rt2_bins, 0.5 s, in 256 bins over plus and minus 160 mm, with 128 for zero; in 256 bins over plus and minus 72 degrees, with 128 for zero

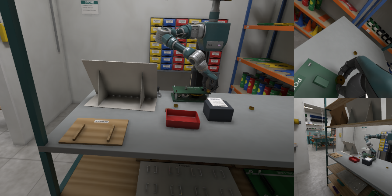R 530 -159 86, 0 -1 -100, 14 99 -1, 19, tips 16 30 124, 24 65 126, 6 63 125, -10 43 56, -22 41 51. Base. Camera 1533 -608 455, -92 6 -39, 5 100 2

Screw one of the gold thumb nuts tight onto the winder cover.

0 128 128 128 129 128 93 242 127 121 130 129 131 128 128 131 129 128 127 129 128 128 128 128 128 128
